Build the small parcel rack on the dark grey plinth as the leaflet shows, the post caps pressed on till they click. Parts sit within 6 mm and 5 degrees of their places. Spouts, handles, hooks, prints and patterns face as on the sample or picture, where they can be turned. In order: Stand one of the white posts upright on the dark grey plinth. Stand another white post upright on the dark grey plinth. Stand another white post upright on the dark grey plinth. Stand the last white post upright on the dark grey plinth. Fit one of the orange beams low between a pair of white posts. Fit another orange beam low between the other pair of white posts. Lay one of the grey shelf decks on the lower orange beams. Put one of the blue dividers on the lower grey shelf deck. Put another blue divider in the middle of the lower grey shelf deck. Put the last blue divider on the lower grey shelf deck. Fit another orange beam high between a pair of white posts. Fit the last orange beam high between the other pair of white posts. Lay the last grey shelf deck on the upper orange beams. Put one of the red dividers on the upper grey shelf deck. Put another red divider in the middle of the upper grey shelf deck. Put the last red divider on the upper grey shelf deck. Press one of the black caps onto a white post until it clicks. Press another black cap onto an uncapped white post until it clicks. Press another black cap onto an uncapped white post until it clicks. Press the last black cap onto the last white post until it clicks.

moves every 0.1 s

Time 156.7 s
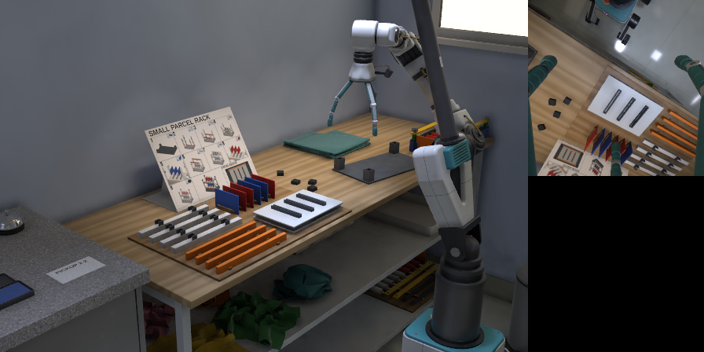C520 R573647782500600500436500423175t500404700i583548700m417548700e622599853

R500499498
Rt500506500i495497500m505497500
R500500498t500512500i490494500m510494500
Rt500512500i490494500m510494500
Rt500511500i491495500m509495500
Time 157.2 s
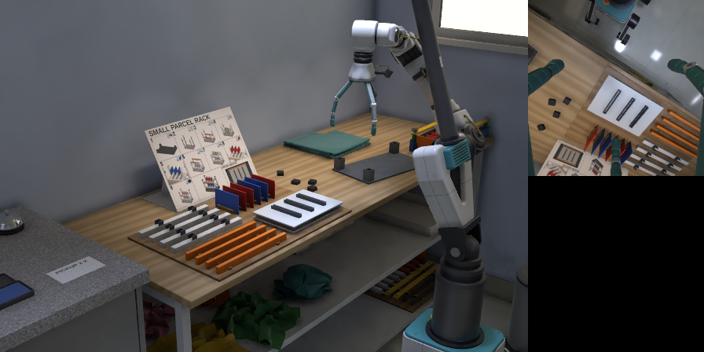C520 R573647782500600500436500423156t500416700i573542700m427542700e622599854

R500500499t500511500i490495500m510495500
Rt500511500i491495500m509495500
Rt500511500i491495500m509495500
Rt500511500i491494500m509494500
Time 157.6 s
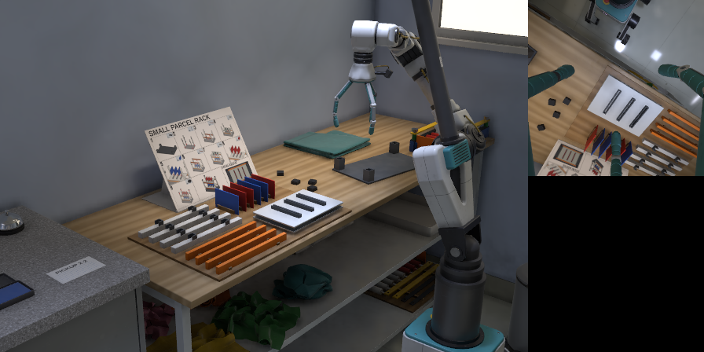C520 R573647782500600500436500423128t500430700i561536700m439536700e622600854

Rt500511500i491494500m509494500
Rt500511500i490494500m510494500
R501499497t500511500i490495500m510495500
Rt500511500i490495500m510495500
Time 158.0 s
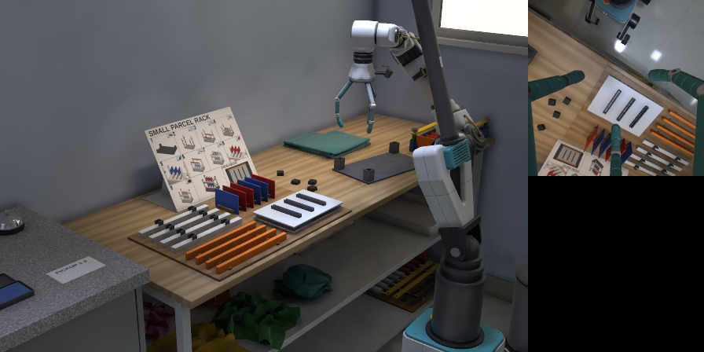C520 R573647782500600500436500423098t500446700i549528700m451528700e622600854

Rt500512500i490494500m510494500
Rt500512500i490494500m510494500
R500499498t500512500i490494500m510494500
Rt500512500i489494500m511494500
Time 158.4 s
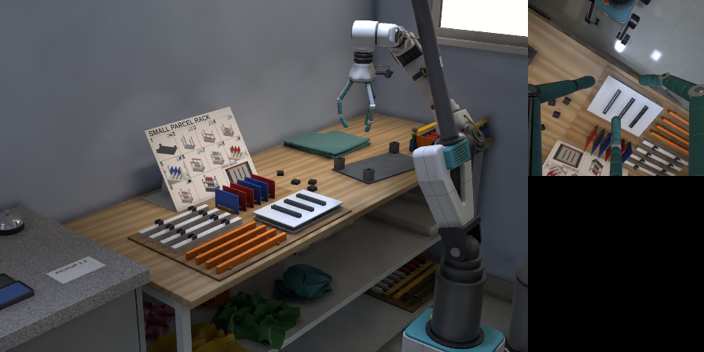C520 R573647781500600500436500423072t500460700i537522700m463522700e622599853

Rt500506500i489494500m511494500
Rt500505500i495497500m505497500
hold
Rt500509498i492495498m508495498
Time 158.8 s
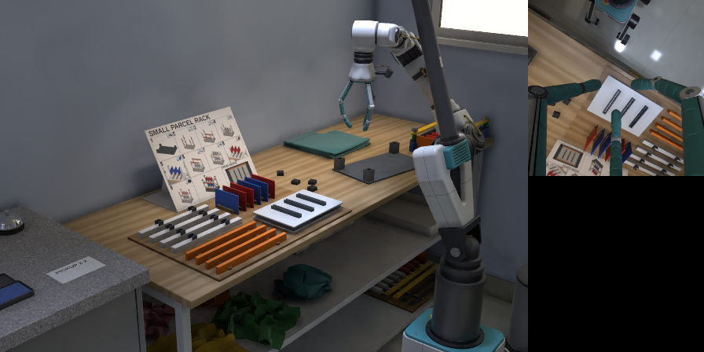C520 R573647781500600500436500423049t500470700i527516700m473516700e622599853

Rt500501500i498499500m502499500
R500500499
Re500498502
Rt500499500e501495502
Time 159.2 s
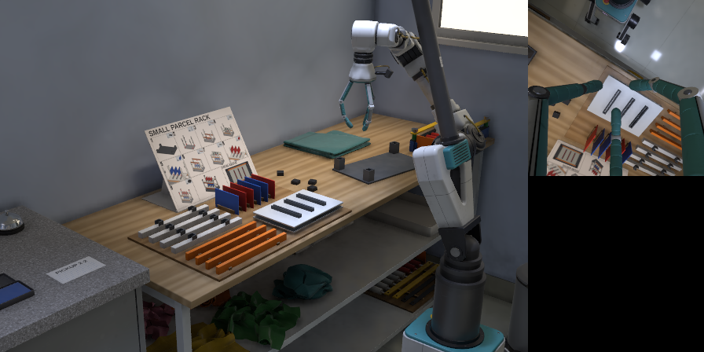C520 R573647781500600500436500423044t500471700i525514700m475514700e622599853

Re502493502
R500500498e502492503
Re502491503
Re503490503
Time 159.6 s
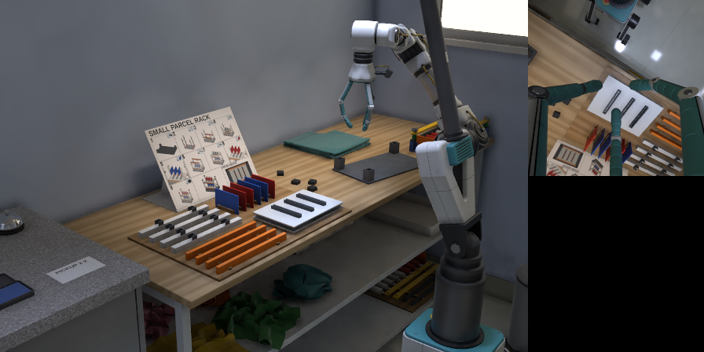C520 R573647781500600500436500423045t500471700i525514700m475514700e623596854

Re504488503
Re504487503
Re504485503
Re504485502
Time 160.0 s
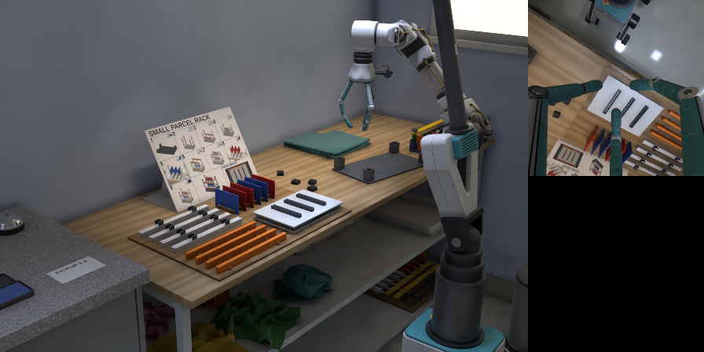C520 R573647781500600500436500423045t500471700i525514700m475514700e625591854

Re504484502
R500501499e504483502
Re505481502
Re504481501
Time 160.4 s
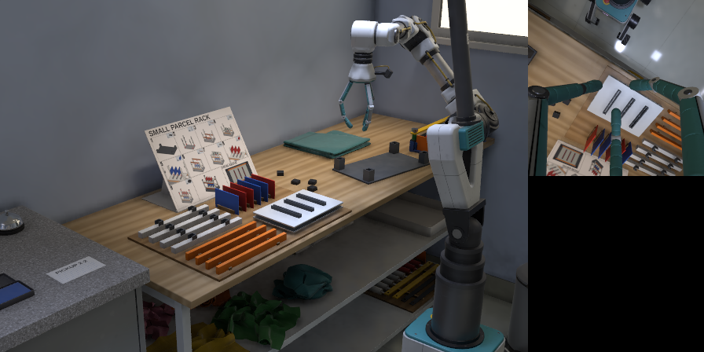C520 R573647781500600500436500423045t500471700i525514700m475514700e627585854

Re504482501
Re503483501
Re502484501
Re501484501
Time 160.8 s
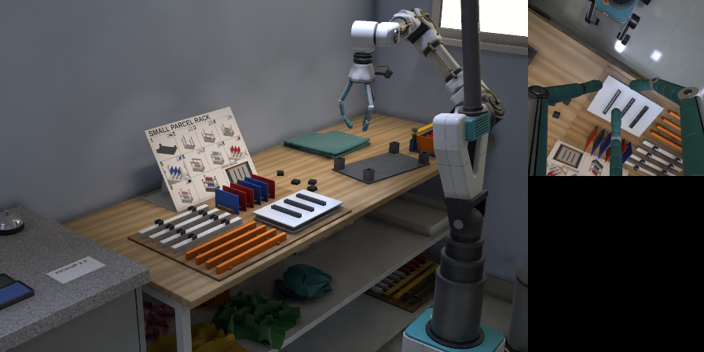C520 R573647781500600500436500423045t500471700i525514700m475514700e628579854

Re501483501
Re501482501
R500499498e501481500
Re501481500
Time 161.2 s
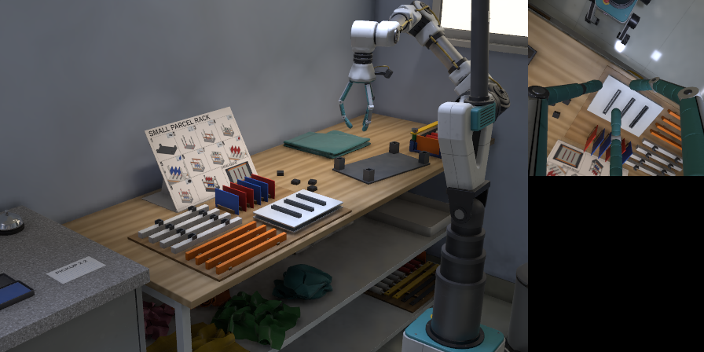C520 R573647781500600500436500423045t500471700i525514700m475514700e628572854

Re500482500
Re500482501
Re499482501
Re499481500
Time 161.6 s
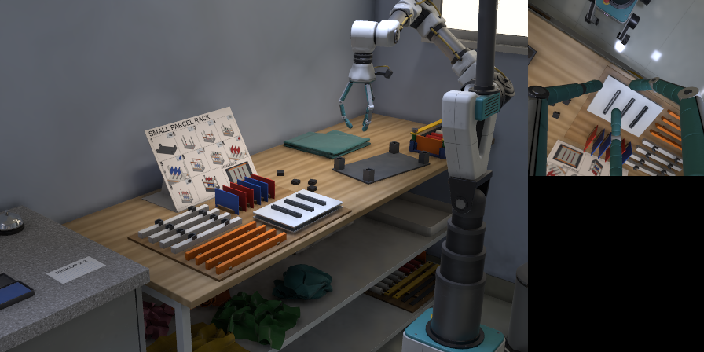C520 R573647781500600500436500423045t500471700i525514700m475514700e628566853

R501499498e498483500
Re498485501
Re498488501
R500498499e499490501
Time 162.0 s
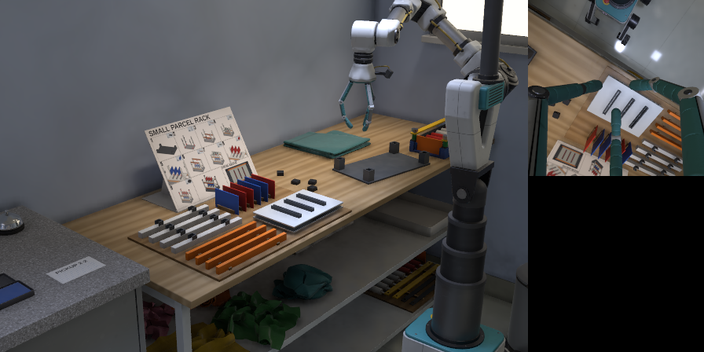C520 R573647781500600500436500423045t500471700i525514700m475514700e627560853

Re499492501
hold
Re499495501
hold
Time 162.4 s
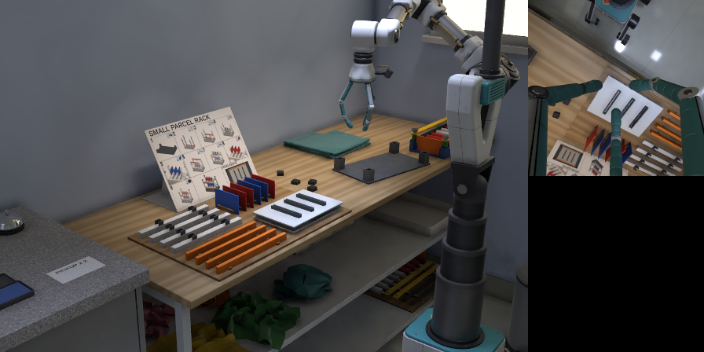C520 R573647781500600500436500423045t500471700i525514700m475514700e627558853

hold
hold
hold
hold
B500503500
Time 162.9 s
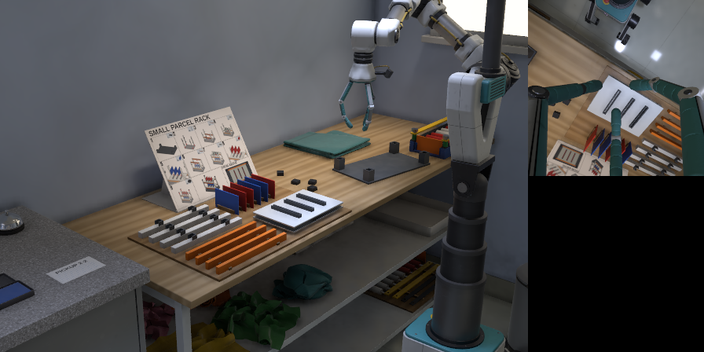C520 R573647781500600500436500423045t500471700i525514700m475514700e627557853

B501508500
B501516500
B502524500
B502531500
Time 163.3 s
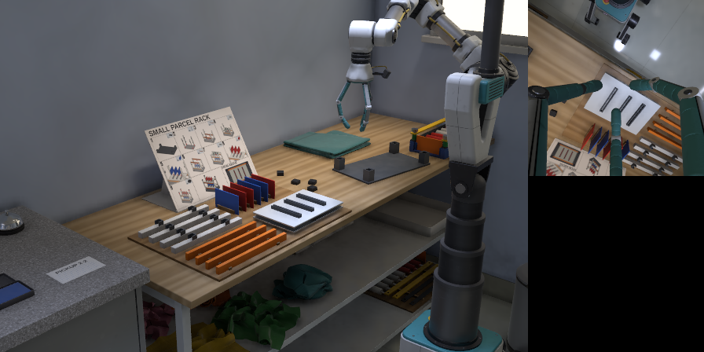C520 R569647778500600499436499423045t500471700i525514700m475514700e622557848

B503537499
B503543499
B504549500
B504554500
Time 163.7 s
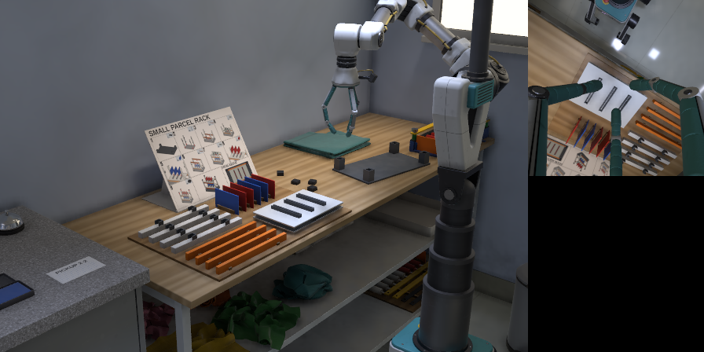C520 R556647764500600500436500423045t500471700i525514700m475514700e609557834

B504558499
B504562499
B505566500
B505569500
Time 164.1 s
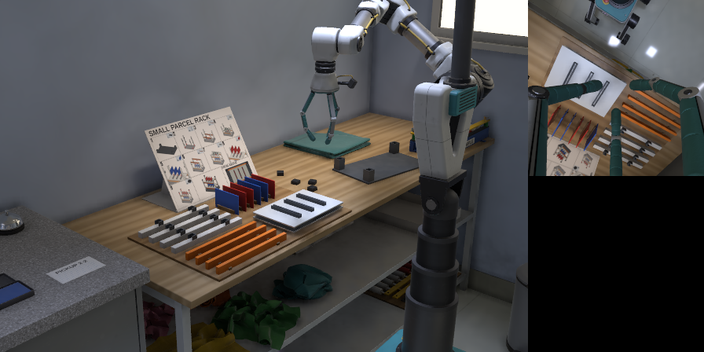C520 R540647747500600500436500423045t500471700i525514700m475514700e591557815

B506571499
B506572499
B506572499
B505572500
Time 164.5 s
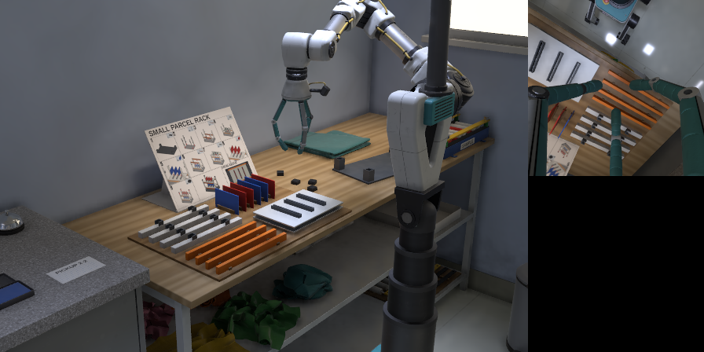C520 R516647722500600500436500423045t500471700i525514700m475514700e570557793

B505571500
B505570499
B505568499
B505564500
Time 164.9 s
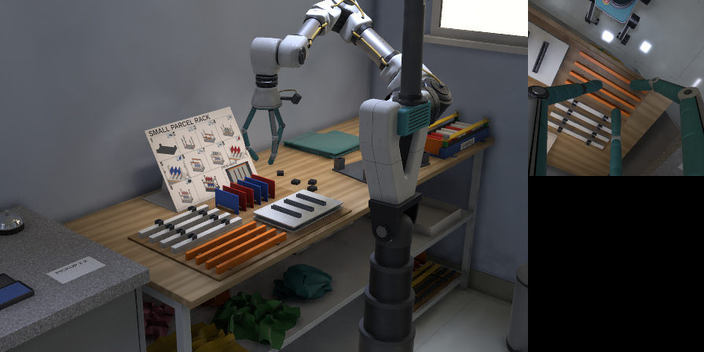C520 R495647701500600500436500423045t500471700i525514700m475514700e550557772

B504560500
B504556499
B504551499
B504545500
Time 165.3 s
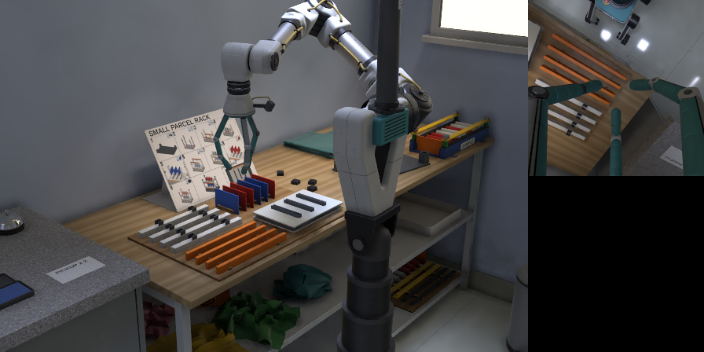C520 R480647685500600500436500423045t500471700i525514700m475514700e533557755

B503539500
B502533500
B502526500
B501519500
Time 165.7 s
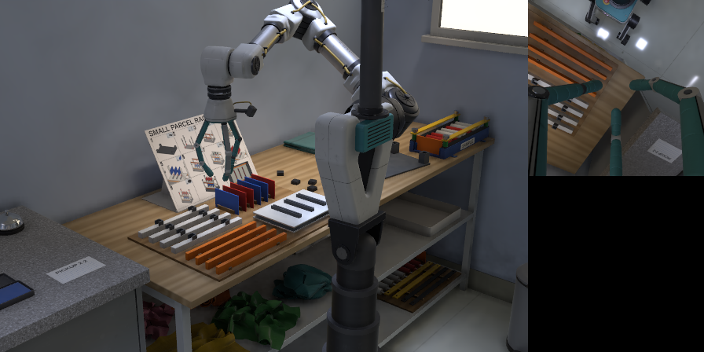C520 R467647672500600500436500423045t500471700i525514700m475514700e523557744

B501511500
B500505500
hold
hold
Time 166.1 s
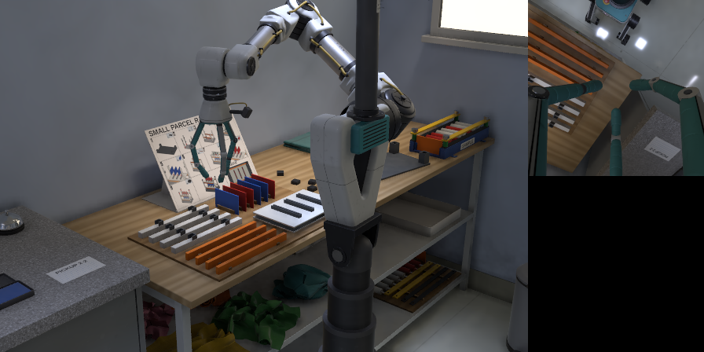C520 R465647670500600500436500423045t500471700i525514700m475514700e521557742

hold
hold
hold
R498502500500502500500
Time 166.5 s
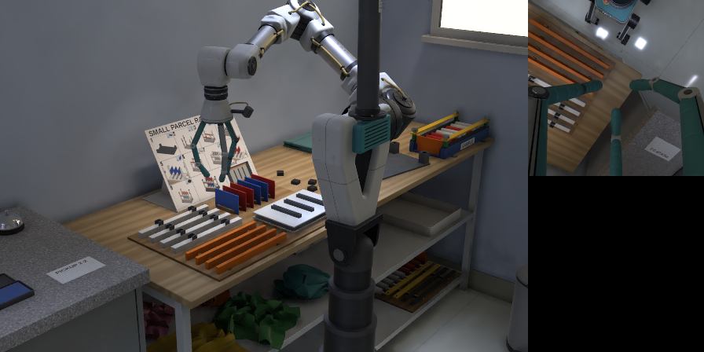C520 R466647671500600500436500423045t500471700i525514700m475514700e521557742

R495506503500506500500
R491513509500512500500
R487520515500517500500
R484525519500521500500
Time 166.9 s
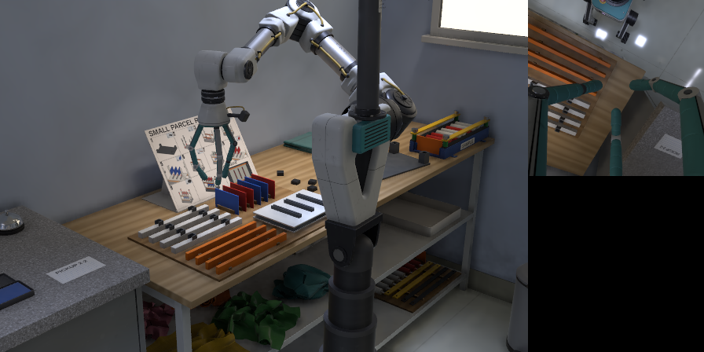C520 R463651673500600500428500431045t500471700i525514700m475514700e520558743

R482529522501523500500
R481530522501524500500e496508503
R481530522501524501500e495508502
R481530522500525501500e495508502
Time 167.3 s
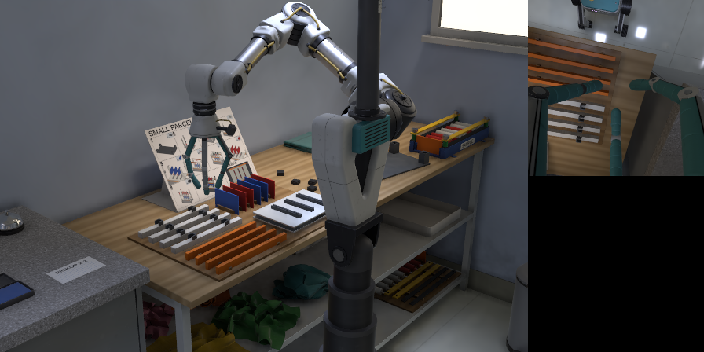C520 R457661681501600500412500453045t500471700i525514700m475514700e518561744

R481531523500525501500
R481531523500525500500
R481531523500524500500
R481531522501524500500
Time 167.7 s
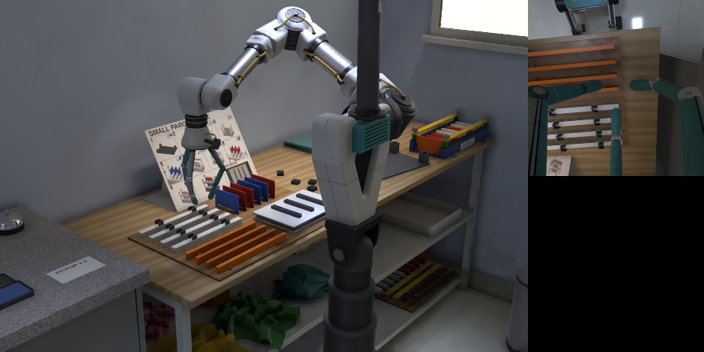C520 R450672689500600499402500481045t500471700i525514700m475514700e516565744

R482532522501524500500
R481532522501525501500e490514499
R481533523500525501500e490515499
R481533523500525501500
